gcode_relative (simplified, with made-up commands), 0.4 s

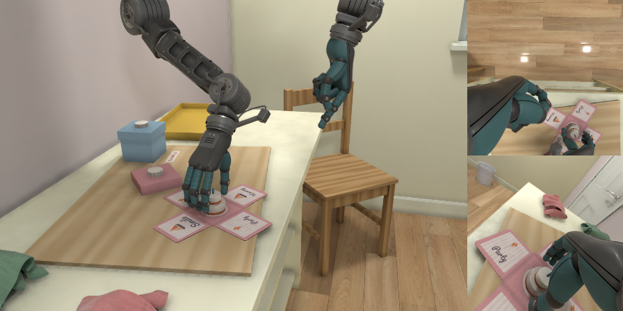R 343 -52 40, 2 -2 -100, 92 -38 2, 70, tips 15 4 125, 21 89 126, 4 89 125, -12 90 122. L 266 142 226, 37 -78 -50, 21 -45 87, 0, tips 33 -78 94, 28 -106 124, 5 -40 64, -10 -38 59. Base. Camera 1108 81 448, -92 -11 -38, -10 99 -4

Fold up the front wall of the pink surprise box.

T1 G91 G1 X5.1 Y-1.7 Z39.6 A4.5 B4.9 C-3.9 S70.0
T2 G91 G1 X-6.9 Y-32.2 Z-25.2
